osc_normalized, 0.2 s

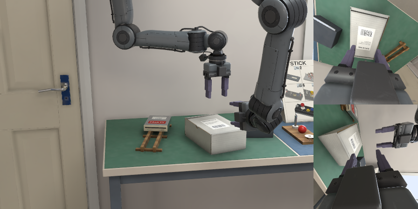R 239 -195 168, 30 94 -18, 6 17 98, 60. L 281 -55 206, 0 1 -100, -97 25 0, 60. Base. Camera -772 -1145 584, 55 79 -27, 81 -58 -2

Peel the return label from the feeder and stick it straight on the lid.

done
